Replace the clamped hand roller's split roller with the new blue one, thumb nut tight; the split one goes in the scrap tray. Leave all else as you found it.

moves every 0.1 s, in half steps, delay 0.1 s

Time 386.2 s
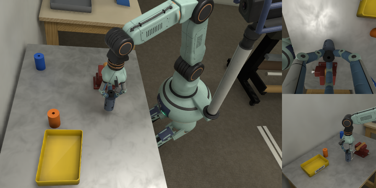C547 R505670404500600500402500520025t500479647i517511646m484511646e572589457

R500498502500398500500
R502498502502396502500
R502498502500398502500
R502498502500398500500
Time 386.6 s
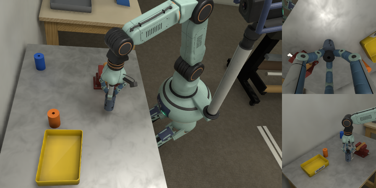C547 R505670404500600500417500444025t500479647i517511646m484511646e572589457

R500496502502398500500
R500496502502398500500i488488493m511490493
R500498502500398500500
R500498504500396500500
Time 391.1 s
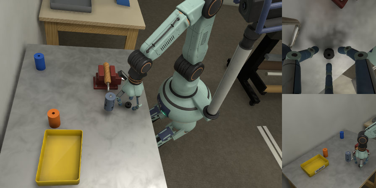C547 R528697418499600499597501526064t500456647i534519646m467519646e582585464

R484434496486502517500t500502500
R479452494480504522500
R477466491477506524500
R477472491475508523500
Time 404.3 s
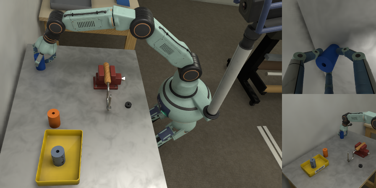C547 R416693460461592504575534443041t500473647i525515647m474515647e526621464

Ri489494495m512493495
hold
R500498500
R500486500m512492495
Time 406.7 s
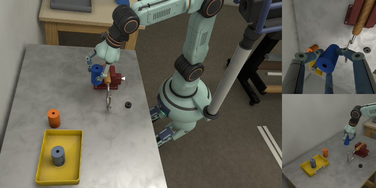C547 R491656414469594489594529483037t500476646i524514646m475514646e583585465

R577506454498486498500
R554510468498490498500
R528514481498494498500
R509510491
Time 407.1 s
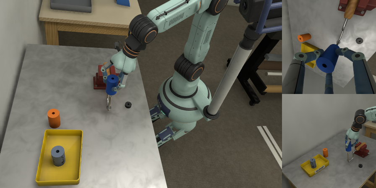C547 R505658406470594487595529491037t500476646i524514646m475514646e589584470

hold
hold
hold
R500500502
R498502502498500502500
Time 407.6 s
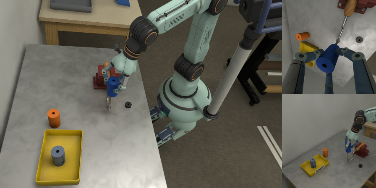C547 R506658405471595486596528492037t500476646i524514646m475514646e588584470

R498504502498500504500
R498506502497500506500
R500512502
R500520500
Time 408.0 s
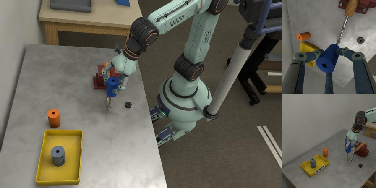C547 R505659405469594484595530491037t500476646i524514646m475514646e589583470

R500526500
R500530500
R500544500
R500558500
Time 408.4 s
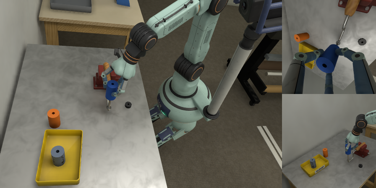C547 R505665405468593484595531491037t500476646i524514646m475514646e589583470

R500566500
R500564502
R500548502
R502530500
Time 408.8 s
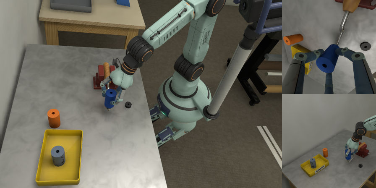C547 R505679405468593484595531491037t500476646i524514646m475514646e585584467

R500512500
R500502500
hold
hold
R500500500500502500500t500506498i492496497m509494497
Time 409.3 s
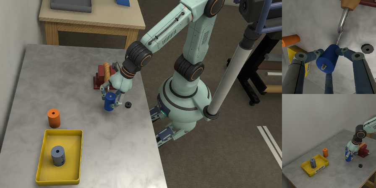C547 R505683405468593484595531491037t500476646i523514646m475514646e584585466

R500496500498504498500t500501500i499500500m501500500
R498484502493500493500t500498500i502501500m498501500
R498466502487496491500t500496500i504502500m497502500
R500436502490496495500t500487500i509505500m492504500
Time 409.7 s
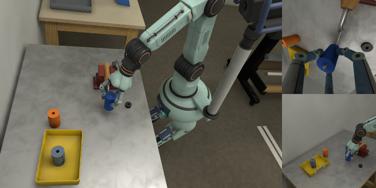C547 R505680405471594481596527489041t500475647i525515646m473516647e584584466

R506418503498496498500t500483500i512507500m487507500
R527432513511490493500t500487500i509505500m491505500
R548462525522484486500m496502500
R557482532526482483500
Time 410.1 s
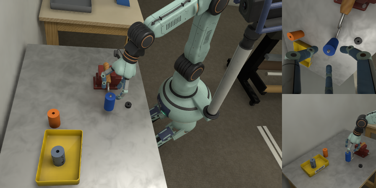C547 R509666408477596482597523496068t500458647i536521646m463521647e589583470

R559498535524480481500
R559516533520480478500
R555536530518482478500
R540568522512486481500
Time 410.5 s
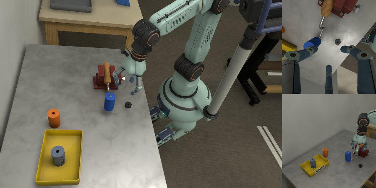C547 R523667415492600496599508513069t500458647i537522646m463521647e592583472

R523594515507492489500
R509602507503496494500
R504594502
R502570500500500500500
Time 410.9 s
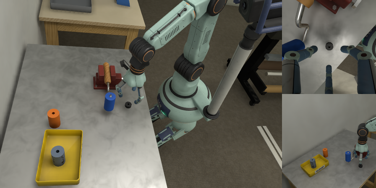C547 R527687418500600500598500519069t500458647i537522646m463521647e587584468

R500542500
R500520500
hold
hold
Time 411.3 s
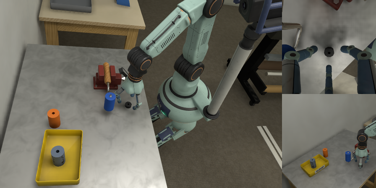C547 R527695418500600500598500519069t500458647i537522646m463521647e583585465

hold
R500506500t500505500i496497500m505498500
R500512500
R500522500t500505500m505497500
R502528500t500505500i496498500m505497500
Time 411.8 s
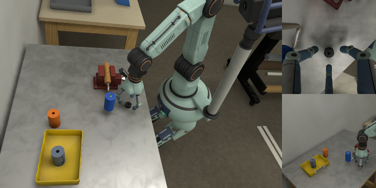C547 R527696418500600500598500519063t500461647i534520646m466520647e582585464

R500524500t500505500i496498500m505497500
R500516500t500505500i496498500m505497500
Rt500505500i496498500m505497500
Rt500505500i496498500m505497500
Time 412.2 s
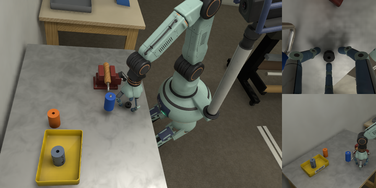C547 R528701418500600500598500519051t500467647i530518646m471517647e580586463

Rt500505500i496498500m505497500
Rt500505500i496498500m505497500
Rt500505500i496498500m505497500
Rt500505500i496497500m505497500
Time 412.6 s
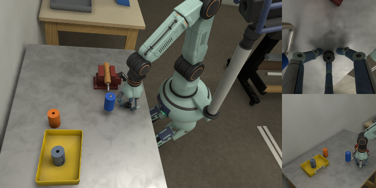C547 R528701418500600500598500519040t500473647i526515646m477513647e580586463

Rt500505500i496497500m505497499
Rt500505500i496497500m505497499
Rt500506500i496498500m505497500
Rt500500499i499499500m501500500
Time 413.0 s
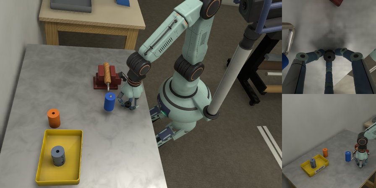C547 R528701418500600500598500519029t500479647i521512647m482511647e580586463

Rt500505498i495497498m506496497
Rt500509496i490494495m511493494
Rt500512495i486492493m514491492
hold
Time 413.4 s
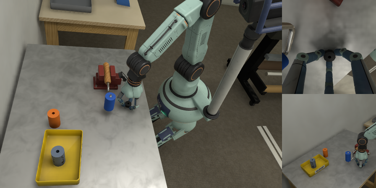C547 R528701418500600500598500519026t500480647i520512646m483510647e580586463

Rt500508496i491495496m509494495
R500498500t500508497
R500488500
R500472500
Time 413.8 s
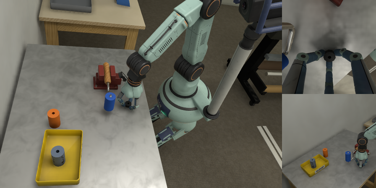C547 R528701418500600500598500519026t500480646i520512646m483510646e580586463

R500448500
R500424500
R498410500
R494406497500498500500t500510496i489494496m511492495
